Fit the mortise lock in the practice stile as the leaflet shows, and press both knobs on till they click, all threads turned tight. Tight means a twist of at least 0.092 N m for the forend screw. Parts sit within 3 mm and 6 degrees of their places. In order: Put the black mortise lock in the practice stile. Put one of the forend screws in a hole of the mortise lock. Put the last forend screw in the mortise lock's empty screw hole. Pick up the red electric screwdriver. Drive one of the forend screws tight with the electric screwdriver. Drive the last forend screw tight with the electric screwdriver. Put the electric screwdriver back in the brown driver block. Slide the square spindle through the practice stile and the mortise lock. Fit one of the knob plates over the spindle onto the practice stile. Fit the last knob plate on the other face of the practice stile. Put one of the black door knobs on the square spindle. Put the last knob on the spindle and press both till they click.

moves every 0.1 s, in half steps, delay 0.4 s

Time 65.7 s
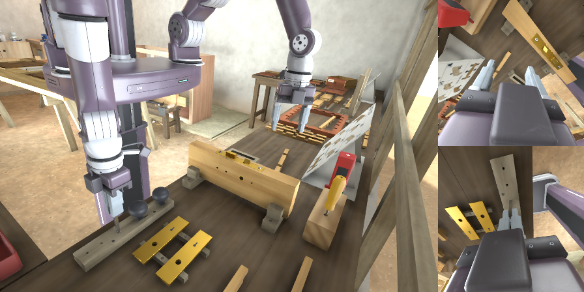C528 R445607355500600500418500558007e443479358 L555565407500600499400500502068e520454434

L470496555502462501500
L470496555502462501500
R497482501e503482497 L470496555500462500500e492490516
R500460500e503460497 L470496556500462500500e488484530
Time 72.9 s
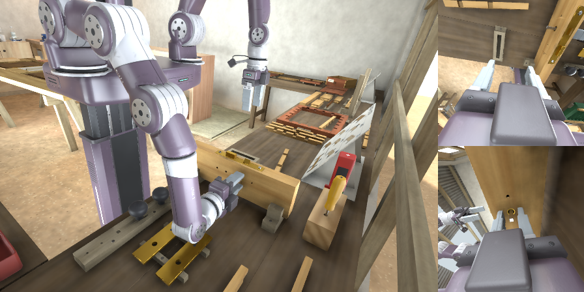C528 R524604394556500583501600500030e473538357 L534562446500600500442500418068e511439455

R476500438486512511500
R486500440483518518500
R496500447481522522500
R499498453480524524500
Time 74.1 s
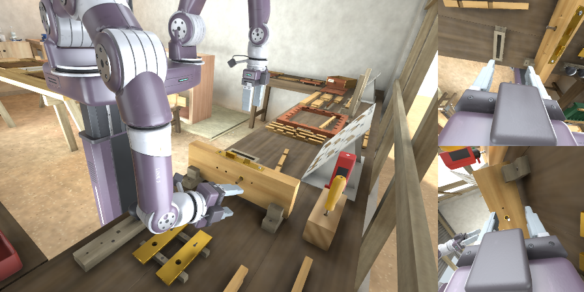C528 R518604369572537559467593482060e467514343 L534562446500600500442500418068e511439455

R480494462493528525500
R475496464493530525500
R471496467495530526500
R468496470495530526500
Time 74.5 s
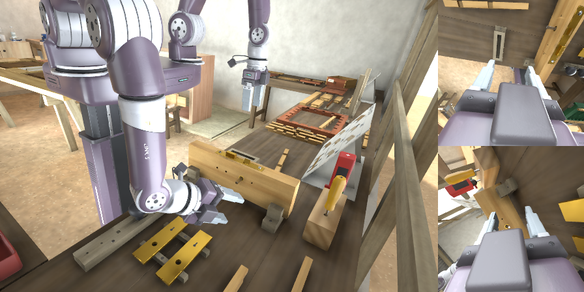C528 R516603360574554540447583485060e466503343 L534562446500600500442500418068e511439455

R467496471495528526500
R463498476496528527500
R457498478496530529500
R456498482496530529500
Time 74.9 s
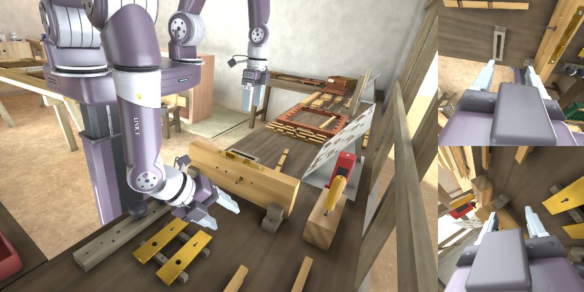C528 R511602352569569522430572495060e464494345 L534562446500600500442500418068e511439455

R453500487498528528500
R449502492500526529500
R446502497500528529500
R446502503500528529500
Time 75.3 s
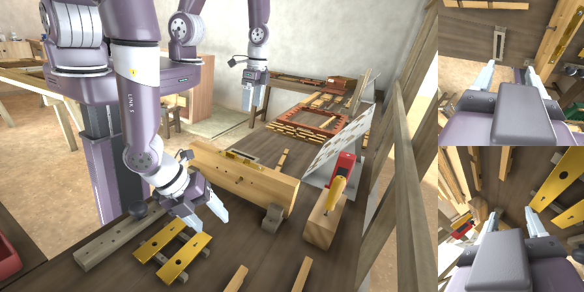C528 R504602346557582506418557509060e464486348 L534562446500600500442500418068e511439455

R445502510502526529500
R446502517505524531500
R445504523508524530500
R448506531509524528500
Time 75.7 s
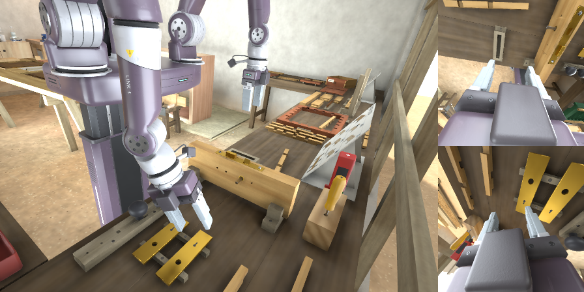C528 R493602344540592496412539526060e463480352 L534562446500600500442500418068e511439455

R453508535510524527500
R463506533510518522500
R474504523508512517500
R485502513505506509500
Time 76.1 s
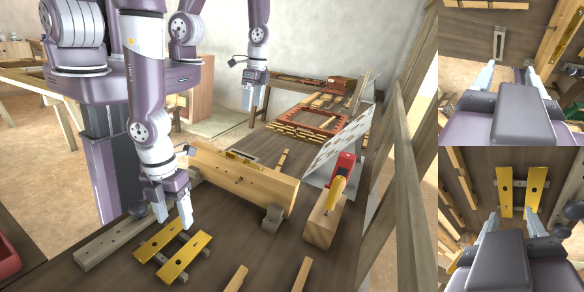C528 R482603347518598494412519544060e464477356 L534562446500600500442500418068e511439455

hold
hold
hold
hold
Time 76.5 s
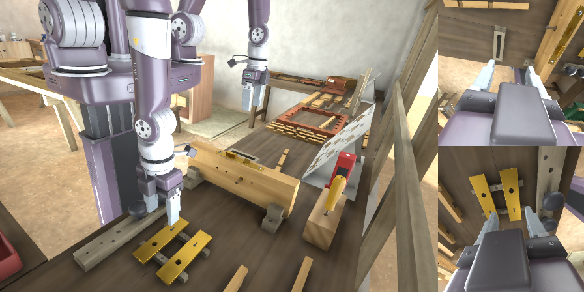C528 R474604353502600499417502556060e465478359 L534562446500600500442500418068e511439455

R498518499
R500540500499502502500
R501556498
R501558498
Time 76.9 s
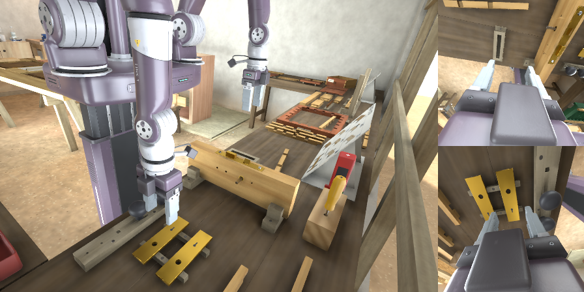C528 R473605353501600500418501557060e466478359 L534562446500600500442500418068e511439455

R498554499
R500544500498500499500
R500538500
R500530500
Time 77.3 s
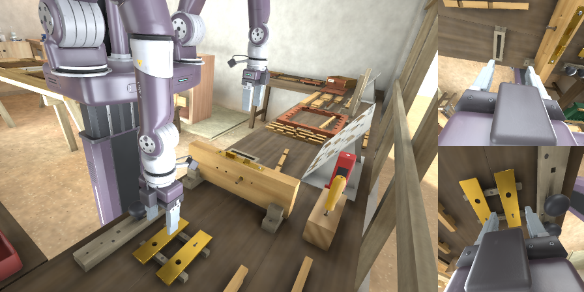C528 R473614353499600500418500558060e465485360 L534562446500600500442500418068e511439455

R497518501
hold
hold
R500498500
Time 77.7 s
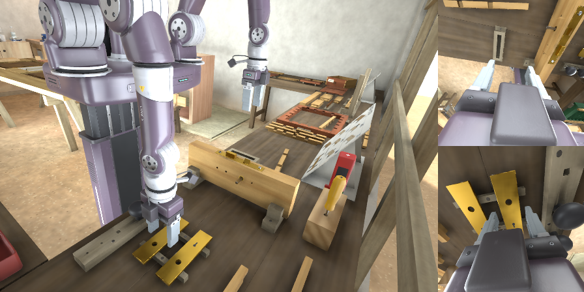C528 R473623353499600499418500558060e464496360 L534562446500600500442500418068e511439455

hold
R499498502500500500460
R499498502500500500460
R499498502500500500460
R497498501500500500490
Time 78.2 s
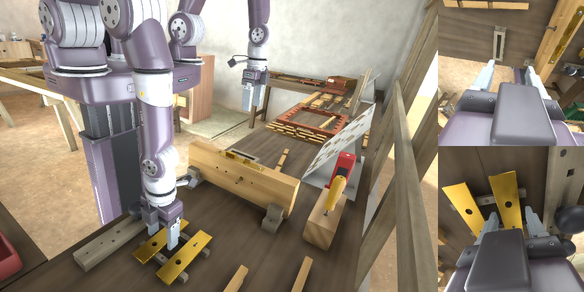C528 R473625353500600499418500558060e464499360 L534562446500600500442500418068e511439455

R497486501500500500490
R498466499500500500490
R509450495498496495500
R520444490494488489500
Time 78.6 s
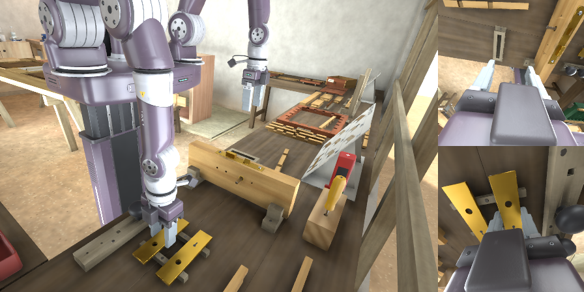C528 R474625353499600499418500558041e464499361 L534562446500600500442500418068e511439455

R536454484493480481500
R546470482493476477500
R552482482494474475500
R554484488495472473500
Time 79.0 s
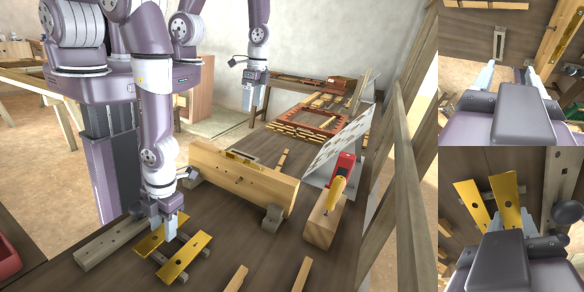C528 R475618352502600498417503556041e464493360 L534562446500600500442500418068e511439455

R553484496497472472500
R552484502498472471500e497504488
R551486508500472471500e496508489
R550484512502470472500
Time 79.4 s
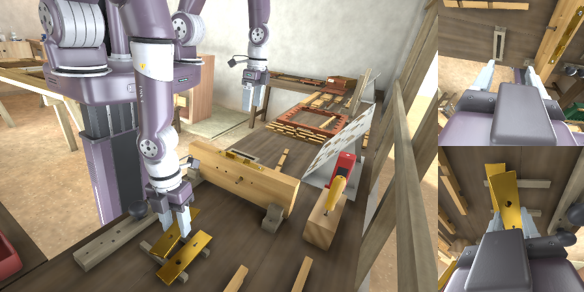C528 R485612348519598495410519540041e466486357 L534562446500600500442500418068e511439455

R547484517504470473500
R544486520504470473500
R542486524505470474500
R538486528505470474500
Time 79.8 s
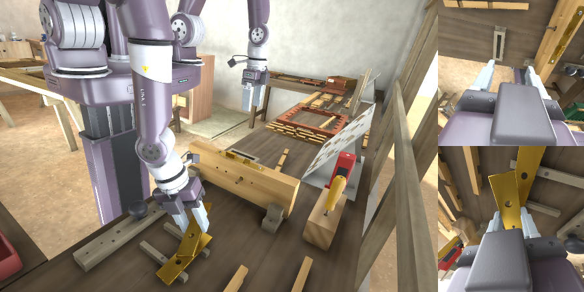C528 R496609349539592500410538521041e466487355 L534562446501600500442500418068e511440456

R534486531506472472500
R531486532506472472500
R526486534508470473500
R521486536507470475500
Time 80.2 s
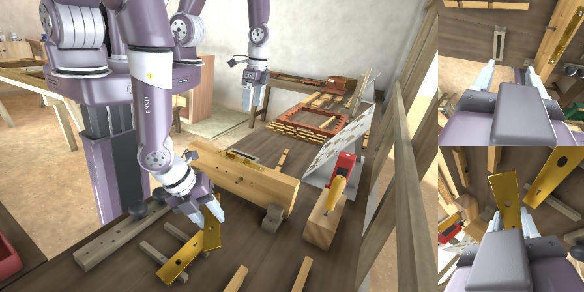C528 R506606354554583513416554503041e467489352 L534562446500600500442500418068e511439456

R519486535508470473500
R516486536508472473500
R514486537510472474500
R511484538510472474500
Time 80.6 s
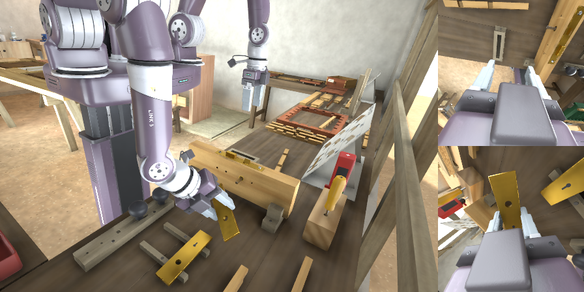C528 R512604361564571529428569490041e467493350 L534562446500600500442500418068e511439456

R508484539511472472500
R505484537511474472500
R501482536513476471500
R499482535513476471500
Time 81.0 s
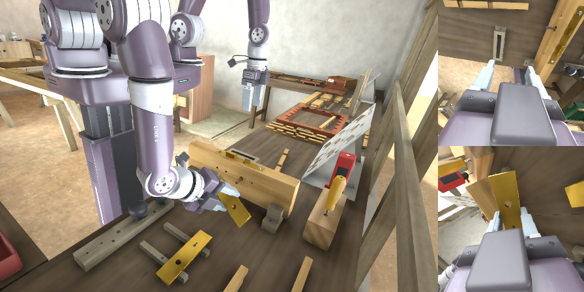C528 R516601368568556547445582481041e468499348 L534562446500600500442500418068e511439456

R498482532515478472500
R496480531518480471500
R495478531520480472500
R492480527522482472500
